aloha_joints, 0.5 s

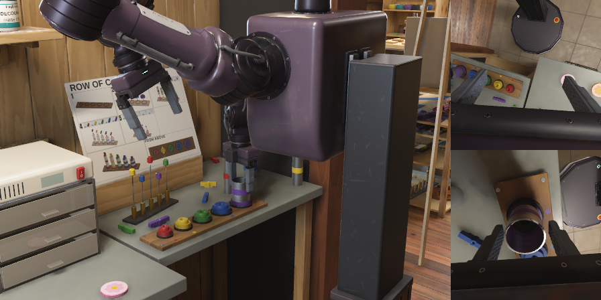R joints 88 52 -115 108 -65 -9 68, 411 -234 75, -1 -1 -100, -98 22 0, 64. L joints 154 63 -130 133 -78 52 160, 297 199 370, -26 -27 -93, -8 96 -26, 110. Torso joints 877. Base. Camera -532 1008 654, 60 -75 -29, -78 -63 -1
[2.689, 1.108, -2.264, 2.324, -1.353, 0.908, 2.797, 1.00, 1.539, 0.901, -2.014, 1.891, -1.140, -0.164, 1.183, 0.58, 0.877, 0.000, 0.000, 0.000]

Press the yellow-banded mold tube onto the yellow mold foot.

[2.687, 1.106, -2.263, 2.325, -1.351, 0.908, 2.799, 1.00, 1.871, 0.943, -2.138, 2.020, -1.364, -0.054, 1.110, 0.46, 0.877, 0.000, 0.000, 0.000]
